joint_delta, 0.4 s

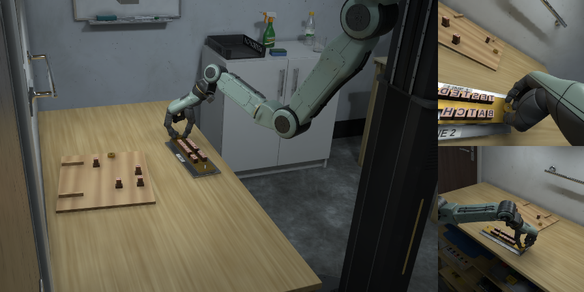R joints 59 24 84 24 -79 -40, 479 -476 40, 0 0 -100, 95 -30 1, 17, tips 18 38 148, 31 77 150, 7 70 147, -13 52 67. Torso joints 622. Base. Camera 796 1110 774, -26 -86 -43, -96 26 4

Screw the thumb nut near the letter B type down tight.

R499499501500500502521t502489501i500507500m501515503r500497509
